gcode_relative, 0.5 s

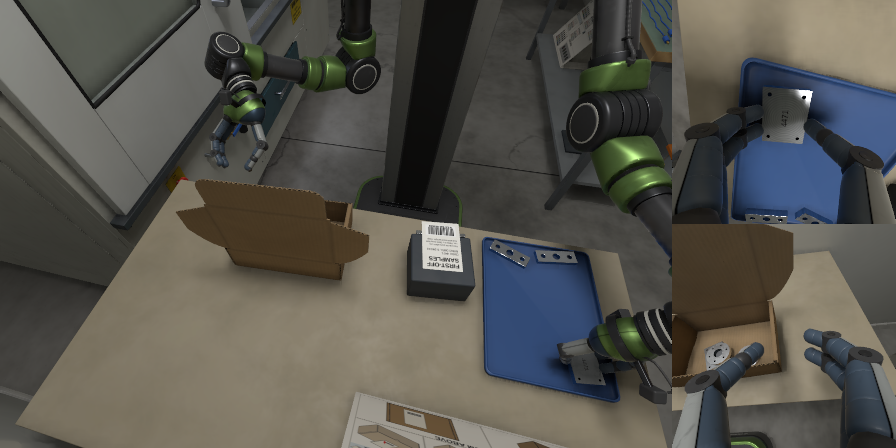R 455 -395 956, 82 0 -57, 0 -100 0, 44, tips 0 -31 145, 12 30 147, -12 30 147. L 668 335 825, 0 1 -100, 16 -99 -1, 43, tips 0 31 145, 12 -30 147, -12 -30 147. Base. Camera 916 -29 1472, -55 -18 -82, -25 97 -4

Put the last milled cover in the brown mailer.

T1 G91 G1 X-0.5 Y0.0 Z0.2 A0.0 B0.0 C0.0 S44.2
T2 G91 G1 X-1.0 Y-0.4 Z16.4 A0.4 B-2.8 C0.0 S28.7
T2 M100 (index) 0.0 1.1 -0.2
